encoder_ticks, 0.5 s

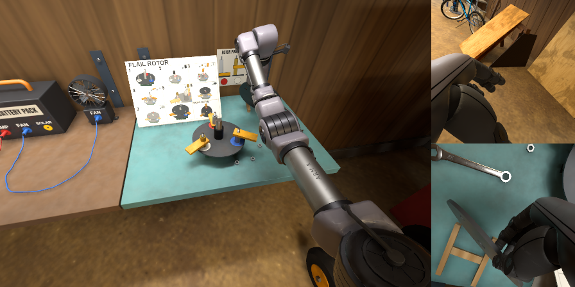R joints 72 51 46 6 -106 -153, 434 -819 210, 26 -79 -55, -17 52 -84, 5, tips 16 45 123, 22 66 126, 5 63 125, -11 55 120, -31 59 110. L joints 46 6 103 -55 -106 99, 537 461 248, 71 41 -57, 50 -87 0, 96, tips 15 12 123, 26 -105 124, 5 -106 125, -16 -106 122, -40 -102 103. Torso joints 305. Base. Head -58 45. Camera 202 -68 581, 37 -60 -71, -85 -53 0
2868,2626,2574,2118,842,312,5,16,45,123,22,66,126,5,63,125,-11,55,120,-31,59,110,2567,2116,3224,1419,843,3169,96,15,12,123,26,-105,124,5,-106,125,-16,-106,122,-40,-102,103,305,0,0,2048,1386,2559

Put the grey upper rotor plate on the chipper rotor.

2867,2625,2566,2111,855,309,0,17,68,111,20,43,118,5,54,121,-12,55,120,-31,59,110,2567,2114,3222,1418,844,3171,96,15,12,123,26,-105,124,5,-106,125,-16,-106,122,-40,-102,103,305,0,0,2048,1386,2559
